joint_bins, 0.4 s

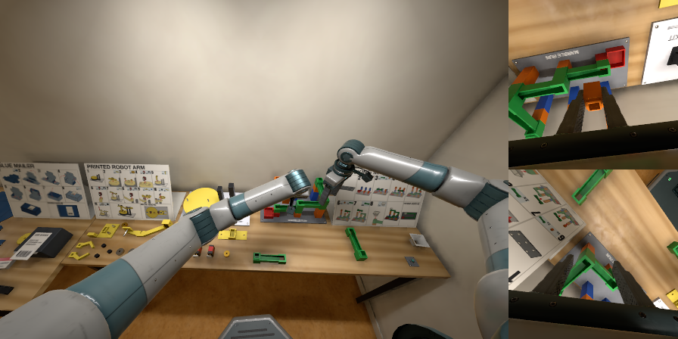R joints 66 56 -78 101 75 -84 11, 584 -369 196, 1 0 -100, -55 84 -1, 78. L joints 50 -9 -69 81 21 -95 64, 614 -187 164, 42 -5 -91, 13 99 0, 31. Torso joints 884. Base. Camera 139 -9 814, 72 -4 -69, -6 -100 0

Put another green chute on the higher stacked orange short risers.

103 168 118 157 115 161 47 155 154 120 147 84 141 140 103 0 128 128 128 128
